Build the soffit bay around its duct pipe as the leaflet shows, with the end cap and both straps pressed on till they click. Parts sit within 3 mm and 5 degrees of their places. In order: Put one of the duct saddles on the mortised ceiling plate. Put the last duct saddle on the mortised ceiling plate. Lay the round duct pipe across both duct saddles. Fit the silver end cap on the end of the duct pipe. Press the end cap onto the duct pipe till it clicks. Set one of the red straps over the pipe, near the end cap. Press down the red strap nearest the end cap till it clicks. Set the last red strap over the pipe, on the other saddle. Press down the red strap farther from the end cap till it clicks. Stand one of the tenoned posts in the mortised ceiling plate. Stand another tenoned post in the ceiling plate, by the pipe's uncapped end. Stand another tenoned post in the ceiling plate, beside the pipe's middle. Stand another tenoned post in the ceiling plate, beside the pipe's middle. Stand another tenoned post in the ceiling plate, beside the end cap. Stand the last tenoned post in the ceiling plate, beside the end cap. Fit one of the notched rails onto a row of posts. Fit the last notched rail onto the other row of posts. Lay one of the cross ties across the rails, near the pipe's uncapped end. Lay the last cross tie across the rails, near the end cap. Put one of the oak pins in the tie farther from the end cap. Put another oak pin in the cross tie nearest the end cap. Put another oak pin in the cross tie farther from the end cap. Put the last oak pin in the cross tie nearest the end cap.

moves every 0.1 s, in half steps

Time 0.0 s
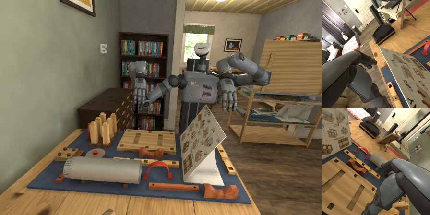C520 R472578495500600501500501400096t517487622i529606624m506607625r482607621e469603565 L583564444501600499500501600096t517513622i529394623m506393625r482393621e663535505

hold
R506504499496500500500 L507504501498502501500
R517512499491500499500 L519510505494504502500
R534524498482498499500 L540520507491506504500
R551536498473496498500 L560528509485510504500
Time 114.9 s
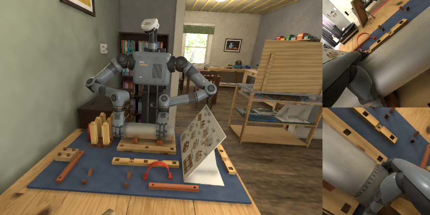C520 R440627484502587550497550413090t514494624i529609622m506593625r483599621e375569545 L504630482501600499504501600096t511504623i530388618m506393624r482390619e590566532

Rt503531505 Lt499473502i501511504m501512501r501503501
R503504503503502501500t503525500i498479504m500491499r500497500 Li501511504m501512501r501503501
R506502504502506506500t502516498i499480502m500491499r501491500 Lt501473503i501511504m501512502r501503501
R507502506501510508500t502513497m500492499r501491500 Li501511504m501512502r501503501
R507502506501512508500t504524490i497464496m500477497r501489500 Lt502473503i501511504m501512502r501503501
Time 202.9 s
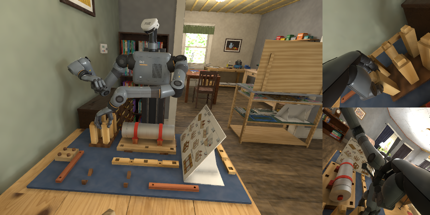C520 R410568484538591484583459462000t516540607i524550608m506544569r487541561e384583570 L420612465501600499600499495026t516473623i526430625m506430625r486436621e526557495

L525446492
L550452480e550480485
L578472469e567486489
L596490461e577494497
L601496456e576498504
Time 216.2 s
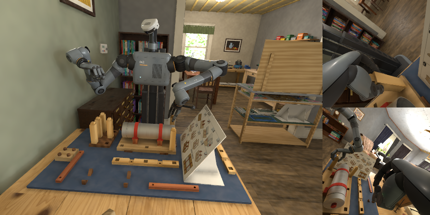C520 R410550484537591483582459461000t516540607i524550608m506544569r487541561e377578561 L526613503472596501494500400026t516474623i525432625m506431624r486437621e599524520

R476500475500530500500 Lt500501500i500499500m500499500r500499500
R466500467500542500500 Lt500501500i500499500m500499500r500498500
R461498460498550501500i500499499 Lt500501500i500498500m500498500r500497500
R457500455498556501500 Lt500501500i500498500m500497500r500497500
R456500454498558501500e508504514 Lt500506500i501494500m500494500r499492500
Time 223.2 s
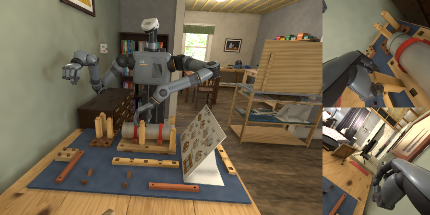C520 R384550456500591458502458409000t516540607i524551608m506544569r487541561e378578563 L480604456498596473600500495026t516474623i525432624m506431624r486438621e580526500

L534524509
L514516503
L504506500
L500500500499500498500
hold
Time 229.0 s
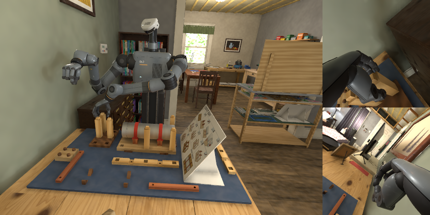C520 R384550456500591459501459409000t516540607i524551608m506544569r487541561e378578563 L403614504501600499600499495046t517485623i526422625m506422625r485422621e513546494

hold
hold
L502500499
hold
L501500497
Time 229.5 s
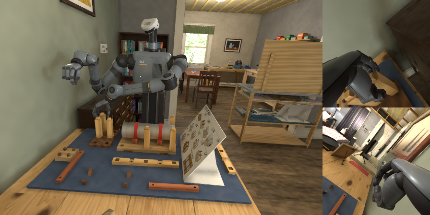C520 R384550456500591459501459409000t516540607i524551608m506544569r487541561e378578563 L403615504501600498600499495046t517485623i526422625m506422625r485422621e514547494

L499498494499500503500
hold
hold
hold
Lt500494500i499506500m500506500r501506500
Lt500488500i499511500m500512500r501511500
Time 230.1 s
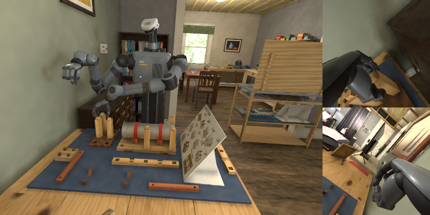C520 R384550456500591458501458409000t516540607i524551608m506544569r487541561e378578563 L403614503500600498600500496040t517482623i526425625m506425625r485425621e514547494

Lt500488500i499512500m500513500r501512500
Lt500490500m500506500
Lt500497499i500503499m500502499r501506500
Lt501485496i499508497m500505497
Lt503474491i499515495m500508496
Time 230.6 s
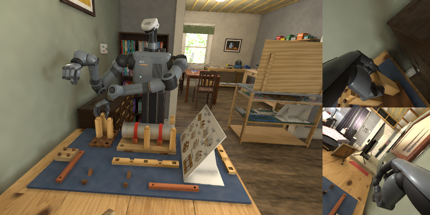C520 R384550456500591459501459409000t516540607i524551608m506544569r487541561e378578563 L403614503500600498600500496027t517476623i525432625m506432625r486437621e514547494

Lt503470490i499517495m500509497
L500490500t503470490i499518495m500511497r500501500
L501476502t504471490
L505460502500504500500m500512496
L515448504500508500500
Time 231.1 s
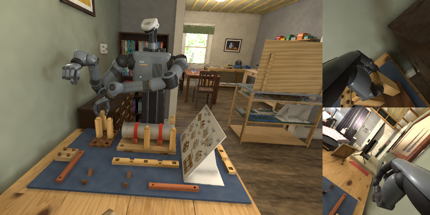C520 R383550456500591458501458409000t516540607i524551608m506544569r487541561e378578563 L404608504500600498600500494026t516474623i525432625m506431625r486438621e515545492

L539452514500520500500
L568470525501536497500
L590486531501548497500
L597494534502552499500
L599498532502554499500e566470487
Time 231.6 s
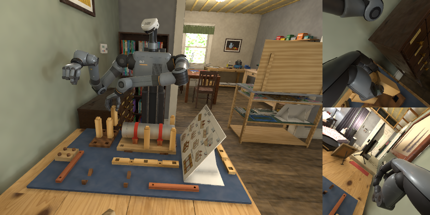C520 R384550456500591458501458409000t516540607i524551608m506544569r487541561e378578563 L424602511499600498591500458026t516474623i525432625m506431625r486438621e529536487

L599500527501554497500e560474492
L598498521501554497500e559480496
L600498514501554497500t505472491
L601500502501554497500
L602500493501556497500
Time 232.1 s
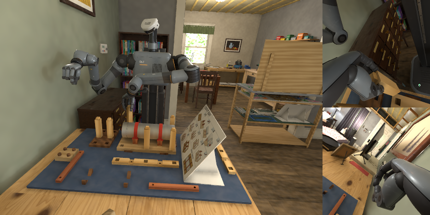C520 R384550456501591458501458409000t516540607i524551608m506544569r487541561e378578562 L451602515499600498559499419026t516474623i525432625m506431625r486438621e546532486

L600500485501556497500
L599500477501554497500e547486508
L596502470501552497500
L592502467501550497500t505473491
L585508470501546497500
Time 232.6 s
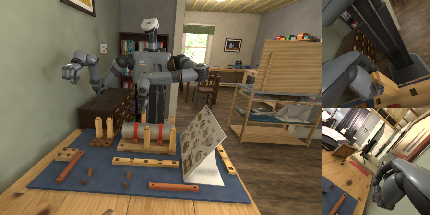C520 R384550456500591458501458409000t516540607i524551608m506544569r487541561e378578562 L476602508499600499515499401026t517474623i525432625m506432625r486438621e559530489

L573512473501540497500
L557518480499530498500
L536522487499520498500e505498502
L517520495
L506508498499504498500
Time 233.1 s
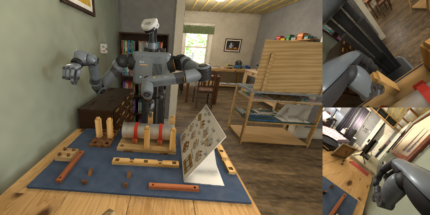C520 R384550456500591458501458409000t516540607i524551608m506544569r487541561e378578562 L487607504499600499495499400026t517475623i525432625m506432625r486438621e564530491

L502502499
L500500500499500498500
hold
hold
L500504500
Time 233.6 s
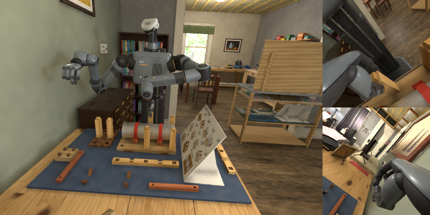C520 R384550456500591459501459409000t516540607i524551608m506544569r487541561e378578563 L487607504500600498495498400026t517475623i525432625m506432625r486438621e563530491

L501510502503500501500
L501514502
L501516502
L500518500
L500516500
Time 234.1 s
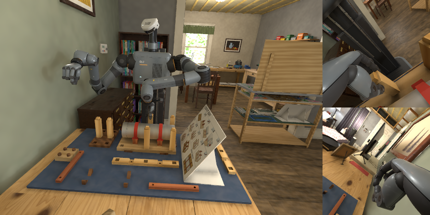C520 R384550456500591459501459409000t516540607i524551608m506544569r487541561e378578563 L487611504500600499495499400026t517475623i525432625m506432625r486438621e563532491

L500514500
L500512500
L500508500
hold
L500504500500502500500
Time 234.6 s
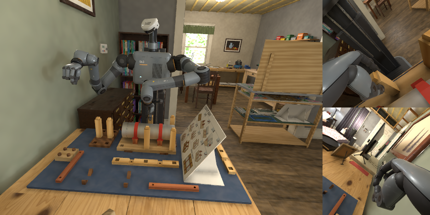C520 R384550456500591458501458409000t516540607i524551608m506544569r487541561e378578563 L487613505500600499495499400026t517475623i525432625m506432625r486438621e562534491

hold
L500504500500500500500t502479494i499513496m500508497
Lt500493498i500505499m500503499
Lt500501500i500499500m500499500r500499500
Lt500501500i500499500m500499500r500498500
Lt500501500i500498500m500498500r500497500
Lt500502500i500498500m500498500r500497500
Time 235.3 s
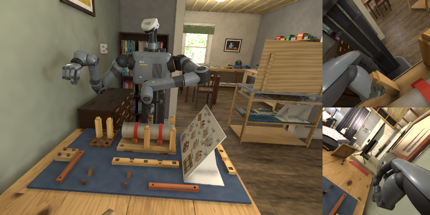C520 R384550456500591459501459409000t516540607i524551608m506544569r487541561e378578563 L487613505500600499494499400031t517477623i526430625m506430625r486437621e562534491

Lt500505500i501495500m500494500r499493500
Lt500508500i501492500m500492500r499487500
L500500500t500506500r499488500
hold
hold
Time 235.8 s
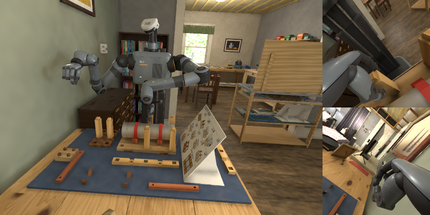C520 R384550456500591458501458409000t516540607i524551608m506544569r487541561e378578562 L487613505500600499494499400046t517484623i526422625m506422625r485423621e562534491

Li500500499
L500498500
L500484500
L500466500
L500450500
L497442499500498500500e508468499
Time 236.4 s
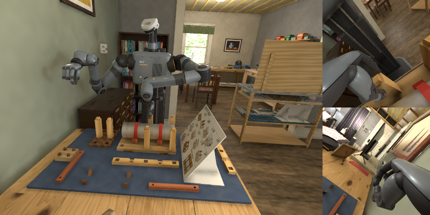C520 R384550456500591459501459409000t516540607i524551608m506544569r487541561e378578563 L487607504500600499494499400047t517485623i526422624m506421625r485422621e564531491

L477444492500484500500e496470495
L452456486502466499500e486482493
L432472479502454499500
L422486477500448500500
L418490477499444503500
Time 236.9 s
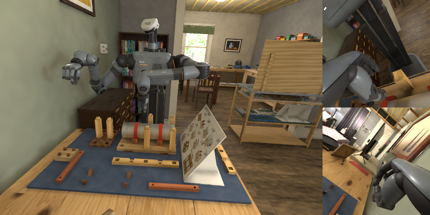C520 R384550456500591459501459409000t516540607i524551608m506544569r487541561e378578562 L473597500500600499526499403047t517485623i526422624m506421625r485422621e560527489

L418492477499444503500
L420492476501444502500e470494491
L420494476501444502500
L418494477499442503500
L418494477498444501500
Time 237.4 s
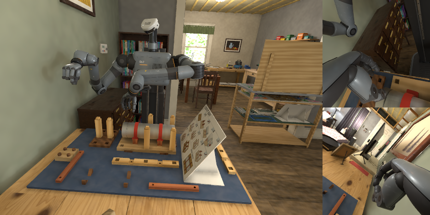C520 R384550456500591459501459409000t516540607i524551608m506544569r487541561e378578562 L451595494500600499571499429047t517485623i526422624m506421625r485422621e551526487

L420494476498444501500
L420496476499444503500e456476493
L420504476499444503500
L420516476499444503500
L430538480499452503500
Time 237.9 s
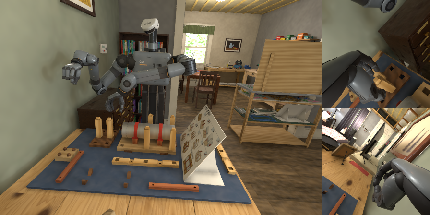C520 R384550456500591459501459409000t516540607i524551608m506544569r487541561e378578562 L430595487500600500597499474047t517485623i526422624m506421625r485422621e537522485

L445556484499462503500
L466568491498476501500
L481572495498486501500
L492562497
L497546499498496501500
